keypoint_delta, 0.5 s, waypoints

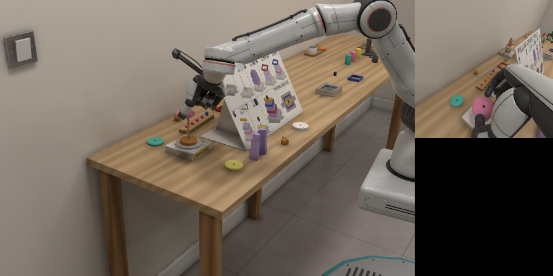R -68 592 1426, -46 88 12, 26 0 97, 30, tips 24 31 158, 23 101 158, 9 64 89, -15 60 80, -31 59 72. Base. Camera 744, 0 43 90, 100 0 0

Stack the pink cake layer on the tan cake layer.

R550499491510503544517502508t500510498i502490496m500499500r500500500l501500500
